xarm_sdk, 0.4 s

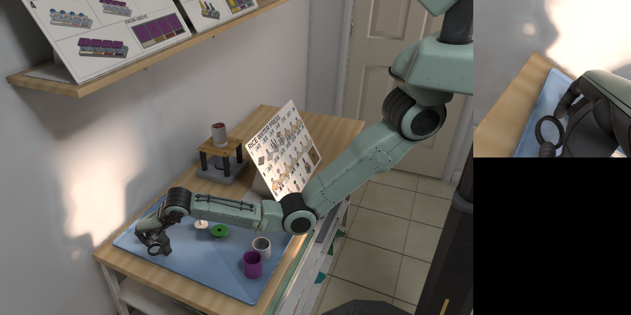R 668 427 28, 0 0 -100, 100 5 0, 24, tips 22 26 129, 22 86 131, 8 52 79, -13 50 70. Base. Camera -70 902 877, 53 -66 -53, -80 -59 -6
arm.set_servo_cartesian([667.9, 426.6, 27.7, 179.9, -0.2, 93.0])
arm.set_gripper_position(179)
arm.move_thumb(22.3, 25.7, 129.3)
arm.move_index(22.4, 85.9, 130.6)
arm.move_middle(8.1, 52.3, 79.3)
arm.move_ring(-13.4, 49.7, 70.2)
base.move(0.0, 0.0, 0.0)

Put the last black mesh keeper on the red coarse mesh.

arm.set_servo_cartesian([671.9, 398.5, 56.9, 179.9, -0.2, 92.9])
arm.set_gripper_position(68)
arm.move_thumb(22.3, 29.8, 128.1)
arm.move_index(23.2, 80.8, 129.0)
arm.move_middle(8.1, 52.2, 79.3)
base.move(-0.1, 0.0, 0.0)
